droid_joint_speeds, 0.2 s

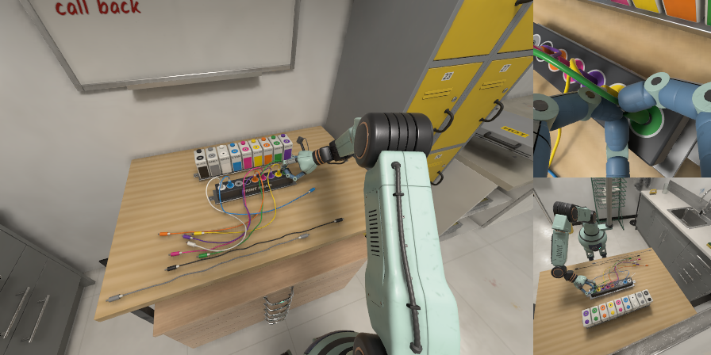R joints 26 46 82 70 62 25, 626 -86 75, 46 67 -59, 10 -70 -71, 5, tips 0 -7 134, 16 -3 130, -8 0 129. Torso joints 292. Base. Camera 45 187 647, 68 -23 -70, -32 -95 0

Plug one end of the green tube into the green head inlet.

[0.00, -0.05, 0.02, -0.02, 0.01, 0.03, 0.91, 0.000, 0.000, 0.000, 0.000, 0.001, 0.008, 0.000, 0.000, 0.000, 0.000, 0.000, 0.000, 0.00]
